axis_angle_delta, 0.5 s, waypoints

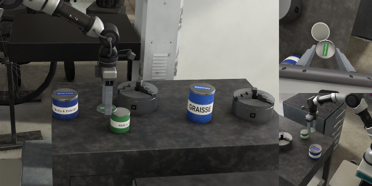R 601 -24 114, 0 0 -100, 0 -100 0, 71. Camera 417 -1532 900, 18 88 -43, 98 -17 6

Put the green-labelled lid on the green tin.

position: 5.4 2.7 -1.0; rotation: -0.47 -0.79 -0.40 0.1; gripper: 6.1
